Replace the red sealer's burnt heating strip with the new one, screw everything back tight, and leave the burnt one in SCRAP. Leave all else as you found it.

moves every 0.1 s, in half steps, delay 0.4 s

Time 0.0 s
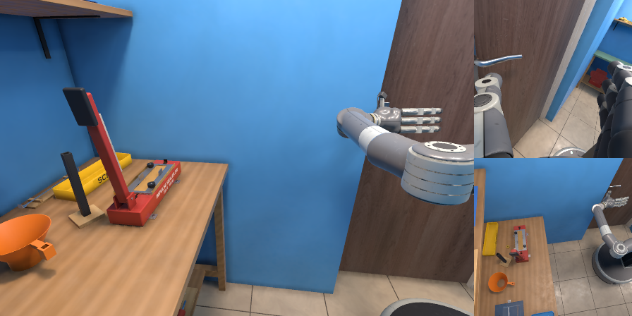C525 R663569471594507534535475410152t500408676i530590678m500590678r470590678e596557349

hold
R499500494498498500500
R494498485494492499500
R485498471484482500500
R472500457473470500500
R463502449467462501500
R457506446468460503500
R462506460474468504500
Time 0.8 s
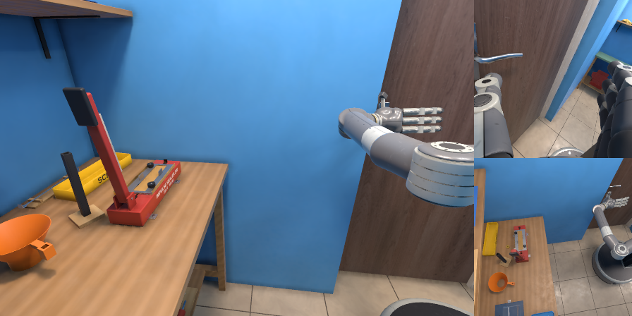C525 R662568470593508536537473411152t500408676i530590678m500590678r470590678e597556346

R472504476482480502500
R483502490490490502500
hold
hold
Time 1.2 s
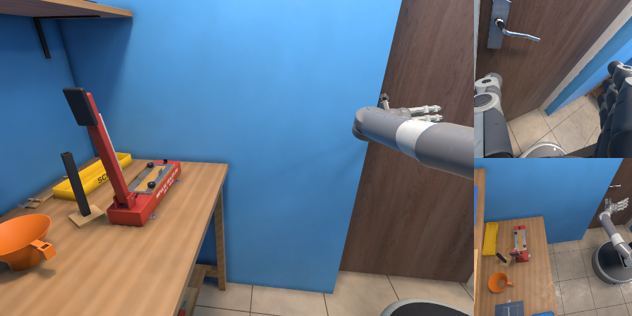C525 R653570459578521559561454436152t500408676i530590678m500590678r470590678e605541323

R498500500500500500500
hold
R500500500i500503499r500503499
Ri500513494r500513494
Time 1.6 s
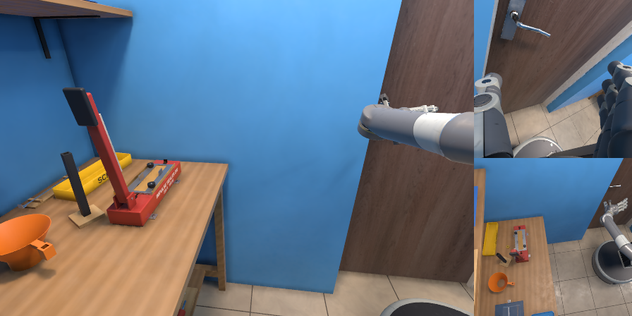C525 R650570456573526563566450443152t500408676i530590678m500590678r470590678e610534316

Ri500520490r500520490
Ri500528482r500528482
Ri500522485r500522485
Ri500515489r500515489
Ri500507494r500507494
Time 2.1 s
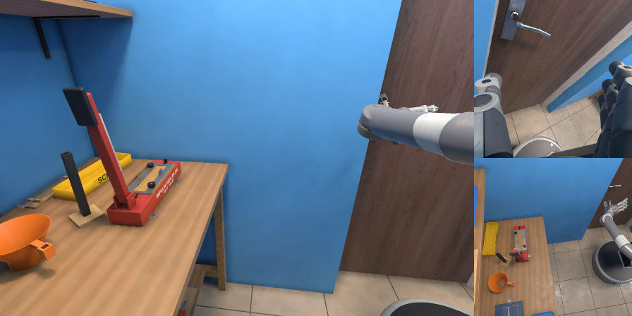C525 R650570456573526563566450443152t500408676i530592678m500590678r470592678e610534316

hold
Rt500501500m500499500r500501499
R495502497498496500500t500509500m500491500
R488502491492490502500t500512500m500488500
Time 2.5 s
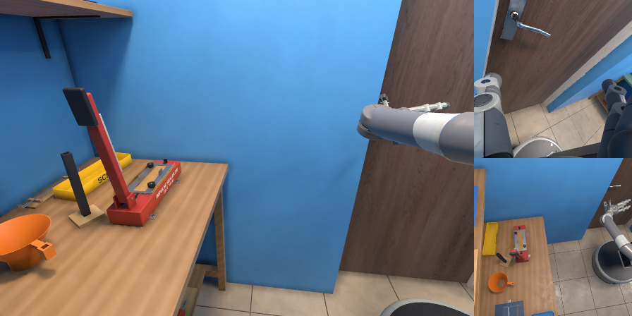C525 R650570456573526563566450443152t500407676i530620661m500590678r470620661e610534316

R471504482484480504500t500511500m500489500e536442469
R453508474477470507500t500509499m500490499
R436512472472460511500t500508499m500489499
R422514473470452513500t500507500m500489500
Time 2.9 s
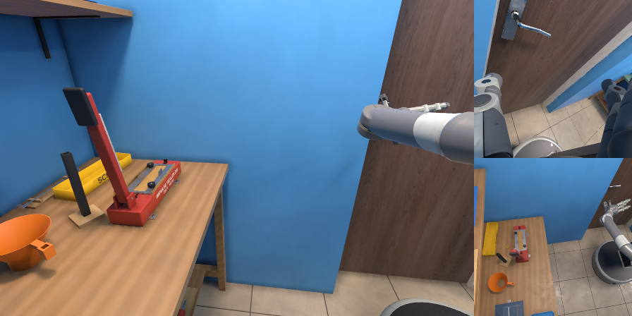C525 R650570456573526563566450444152t500408676i530620661m500589678r470621660e610534316

R413516477469450517500t500506500m500488500
R410516482472450519500t500507500m500487500
R409516486474448518500t500508500m500488500e579384541
R407518489476448520500t500508500m500488500e576388560
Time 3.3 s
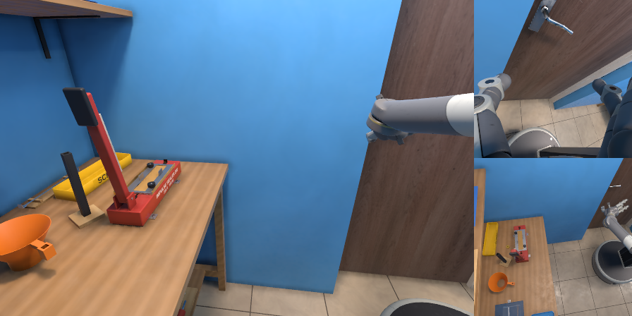C525 R639572451556541572579447469126t500423676i530620661m500572678r470622659e621517309

R407518491480448521500t500509499m500488498e566400573
R405516489483448523500t500509500m500488494
R406516485485446522500t500509499m500488488
R410516482489446521500t500510500m500487484
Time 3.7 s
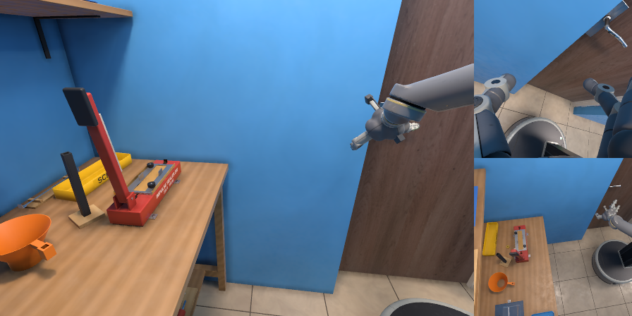C525 R618577447520562576589456513104t500430676i530620661m500557678r470622659e639492312

R414512475493446522500t500510500m500489488
R420508467496446519500t500510499m500490493
R430506463500448516500t500512492m500497498e524474585
R439504459504450516500t500512488m500496500e512484569
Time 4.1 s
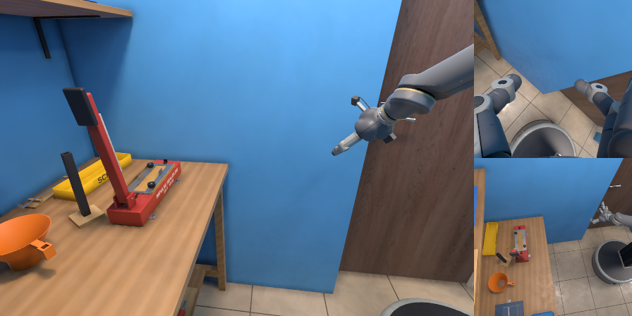C525 R597581444480572567581473553079t500439676i530620661m500542672r470623659e652473330

R454504459503456514500t500513484e504490554
R473504471502470508500t500512488e499496533
R488504484501482504500t500509493
R496502493t500507498
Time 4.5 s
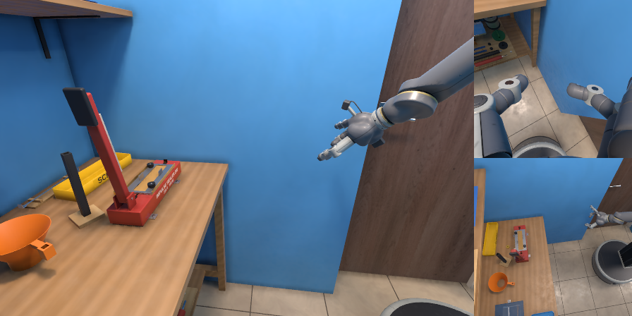C525 R578583437447569550556484581055t500451674i530620661m500530660r470623659e659464350

Rt500497504i500504497m500493497r500501499
Rt500493504i500505496m500499500r500502498
Rt500502500m500501500
Rm500503501r500504497
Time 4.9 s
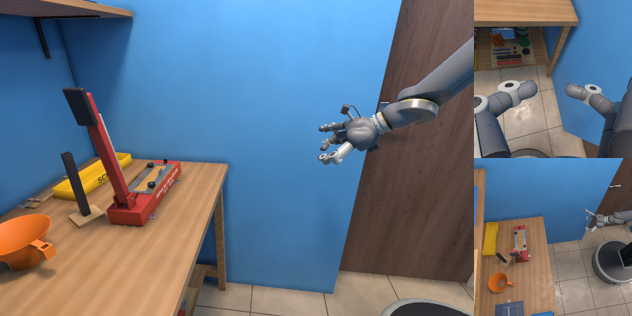C525 R570583430432564537536485592037t500467658i530620661m500528660r470623659e659463357

hold
R500494500i500502498r500502498e498496499
R500482500r500501499e498482499
R500466500e500466500
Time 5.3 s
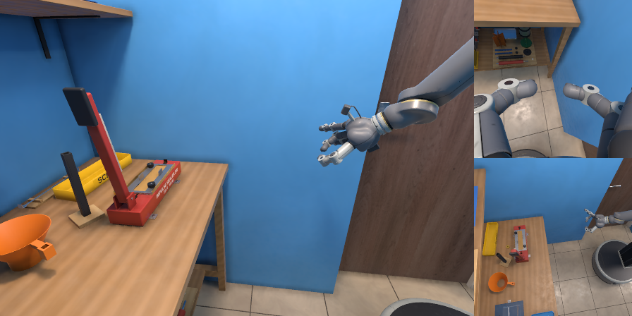C525 R570583429432564536536485592037t500465661i530623658m500525660r470622660e659463358

R500452500e509456502
R500448500e514454505
R500454500e507456503
R500460500e500460500
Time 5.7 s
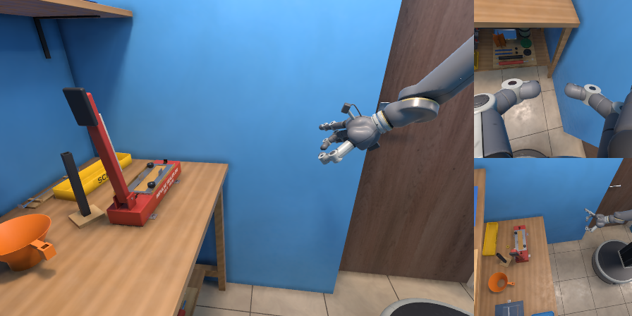C525 R570582430432564536536485592033t500470658i530623658m500527660r470625657e659461357

R500462500e498462499
R500468500e491464496
R500480500e480474494
R500494500e487488497
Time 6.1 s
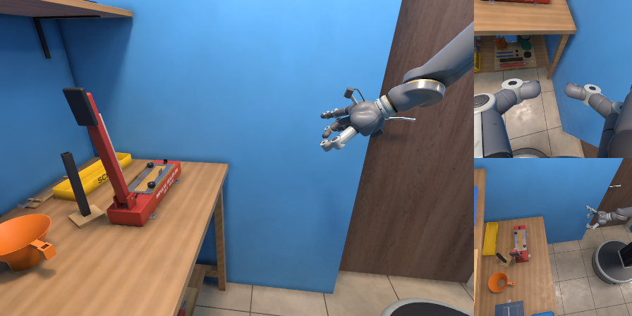C525 R570571430432564536536486592033t500471658i530623659m500527660r470625657e661451358

hold
hold
hold
hold
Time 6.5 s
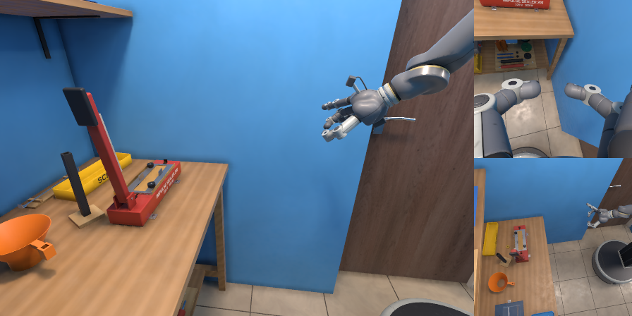C525 R570564430432564536536485592033t500471658i530623659m500527660r470625657e659444357

R500500500 B502500500
B506500500
B512500500
B519500501
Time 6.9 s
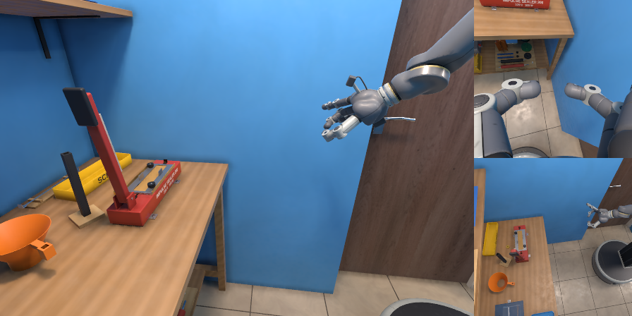C525 R570564430432564536536485592033t500471658i530623659m500527660r470625657e659444357

B526500501
B533500501
B538500501
B544500501
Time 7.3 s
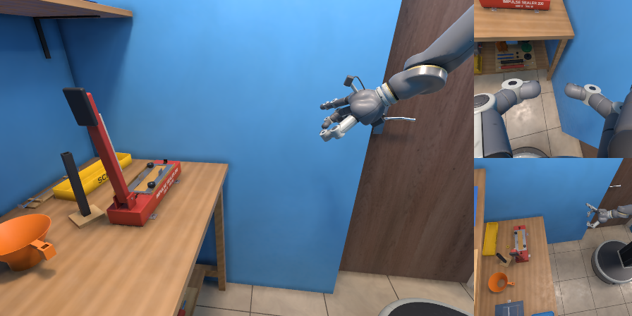C525 R568564430432563536536485592033t500471658i530623659m500527660r470625657e656444358

B549500501
B554500502
B557500502
B561500502
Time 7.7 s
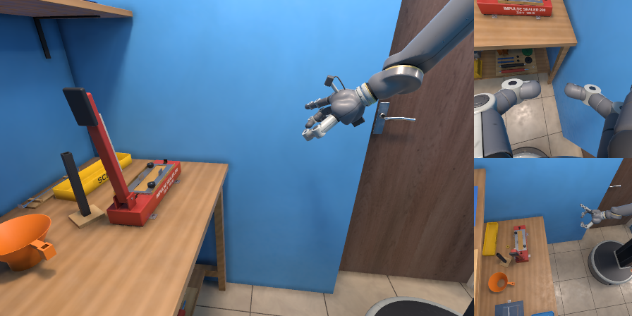C525 R556564431432563536536485592033t500471658i530623659m500527660r470625657e642444360

B564500502
B567500502
B569500502
B571500502
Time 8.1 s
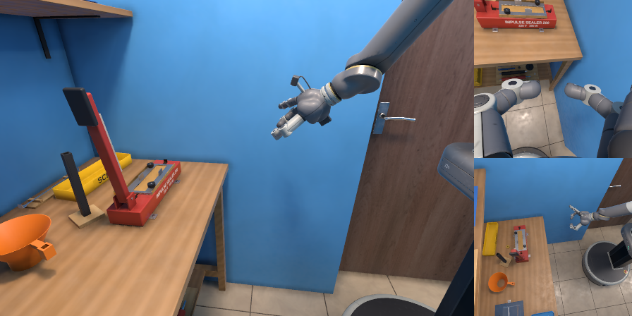C525 R531564434432564536535485593033t500471658i530623659m500527660r470625657e619444363

B572500502
B572500502
B570500502
B569500502
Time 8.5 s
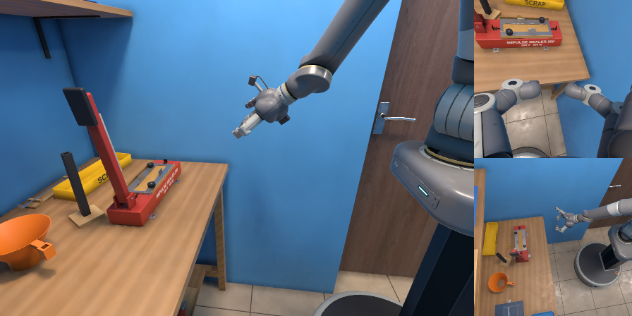C525 R501564438431564536535485593033t500471658i530623659m500527660r470625657e590444367

B568500502
B566500502
B562500502
B558500502
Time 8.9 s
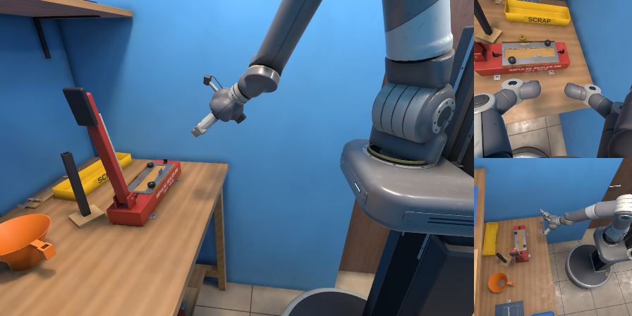C525 R473564441431564535534485593033t500471658i530623659m500527660r470625657e559444371

B554501502
B550501502
B545500500
B540500499
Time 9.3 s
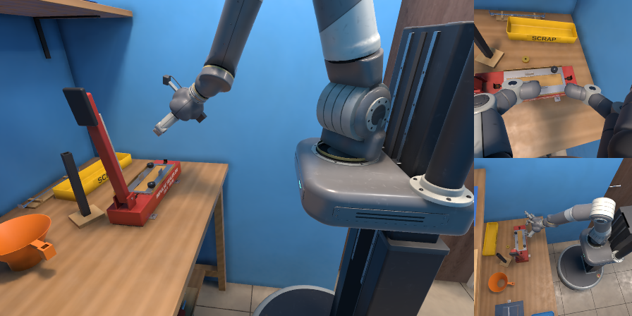C525 R439564444431564535534485593033t500471658i530623659m500527660r470625657e530444374

B534500500
B527500501
B521500500
B515500500
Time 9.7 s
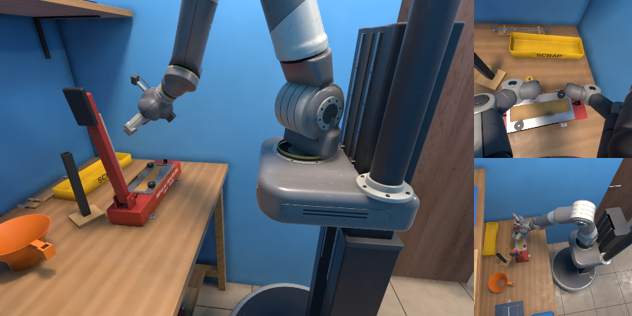C525 R417564446431564534533485593033t500471658i530623659m500527660r470625657e507444376

B508500500
hold
hold
hold
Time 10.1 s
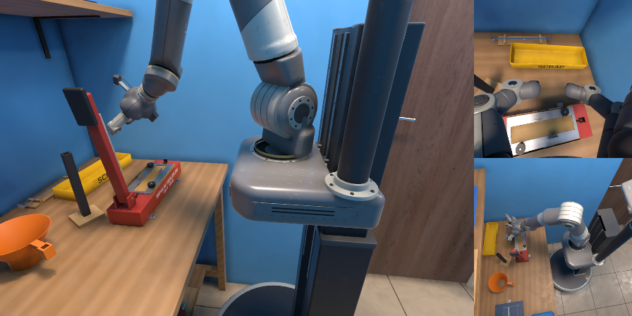C525 R404564447431564534533485593033t500471658i530623659m500527660r470625657e495444378

hold
R500500500496506501500
R502500498492514500500
R505502493486528501500
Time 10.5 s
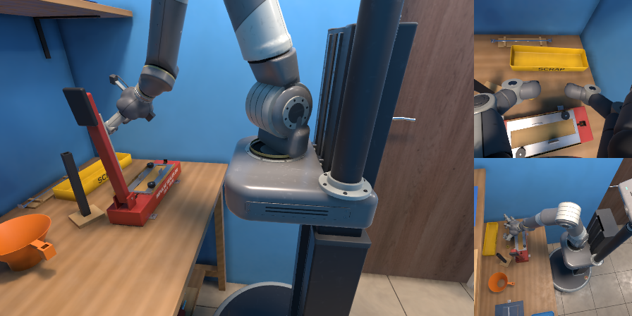C525 R402564448431564534533485593033t500471658i530623659m500527660r470625657e493444378

R510504488482540500500
R517508482475548499500
R520510480473552499500
R522510479474554501500
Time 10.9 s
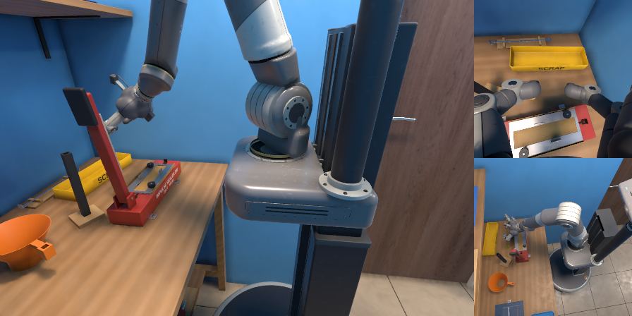C525 R403564448433565536538488592033t500471658i530623659m500527660r470625657e493443378

R522510475472554502500
R525512474471554500500
R526514478471554500500e487518458
R526516478473554499500e486516470
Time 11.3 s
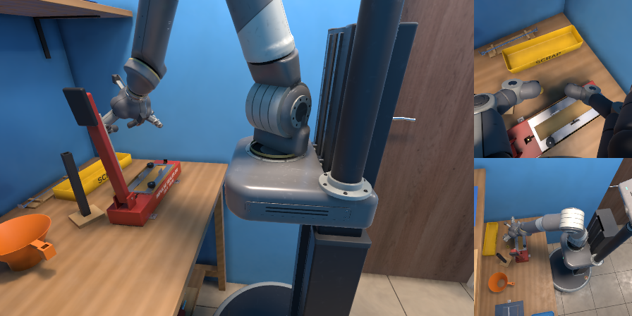C525 R406566445445571544563502577033t500471658i530623659m500527660r470625657e494444369

R526516478473554499500e481516477
R528518478471554500500e478514482
R528522478471554500500e476514491
R527526480471554500500e473514499
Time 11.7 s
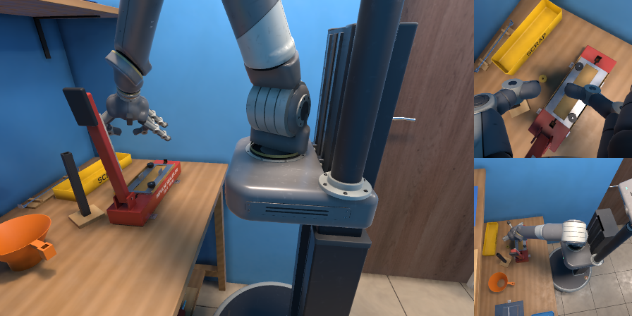C525 R412569439465582546591517538033t500471658i530623659m500527660r470625657e493448357

R527528480471552500500e471512506
R527532482471552500500
R527540482469554500500
R525552483469554500500
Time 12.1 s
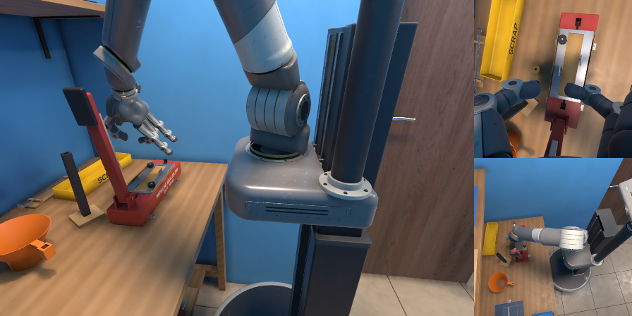C525 R418572434481590540598521499033t500471658i530623659m500527660r470625657e488451353

R524562485471552500500
R518572490476546501500
R511572494480536500500
R506556499486524501500
